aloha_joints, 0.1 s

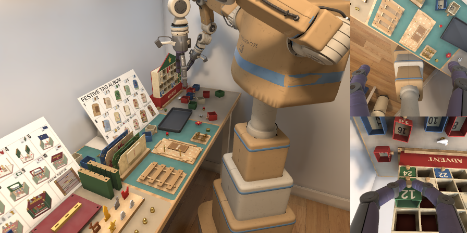R joints -44 123 -64 105 40 -14 51, 204 -684 178, 42 -27 -87, 55 84 1, 7, tips 0 -12 146, 0 12 147. L joints 123 -13 -100 76 -80 35 -91, 347 -11 380, 0 0 -100, 0 -100 0, 126, tips 0 75 146, 0 -74 147. Torso joints 624. Base. Camera 473 807 679, -10 -86 -49, -99 14 -5
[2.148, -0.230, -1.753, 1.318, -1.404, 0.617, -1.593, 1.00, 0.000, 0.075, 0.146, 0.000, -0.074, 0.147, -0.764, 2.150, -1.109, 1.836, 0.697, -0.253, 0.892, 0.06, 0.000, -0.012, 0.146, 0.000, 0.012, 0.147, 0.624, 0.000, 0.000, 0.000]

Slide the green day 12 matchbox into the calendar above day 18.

[2.148, -0.229, -1.753, 1.319, -1.404, 0.617, -1.592, 1.00, 0.000, 0.075, 0.146, 0.000, -0.074, 0.147, -0.765, 2.152, -1.097, 1.822, 0.682, -0.244, 0.906, 0.00, 0.000, -0.009, 0.145, 0.000, 0.007, 0.145, 0.624, 0.000, 0.000, 0.000]
